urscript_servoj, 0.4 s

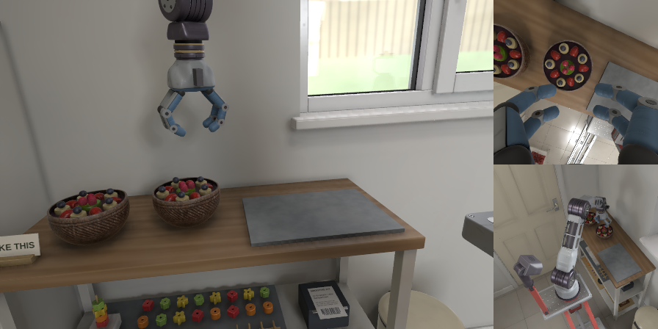R joints 50 40 90 -4 43 109, 619 -506 225, 5 -13 -99, -92 -39 1, 52, tips 18 -34 133, 18 34 133, -18 34 133, -18 -34 133. Torso joints 524. Camera 559 118 329, -8 -95 -29, -99 10 -5
servoj([0.8805, 0.6903, 1.5786, -0.0655, 0.7457, 1.9058])
rq_move(150)
set_thumb([0.018, -0.034, 0.133])
set_index([0.018, 0.034, 0.133])
set_middle([-0.018, 0.034, 0.133])
set_ring([-0.018, -0.034, 0.133])
set_torso([0.524])

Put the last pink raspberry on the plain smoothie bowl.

servoj([0.8823, 0.6815, 1.5966, -0.0619, 0.7412, 1.9065])
set_index([0.018, 0.034, 0.134])
set_middle([-0.018, 0.034, 0.134])
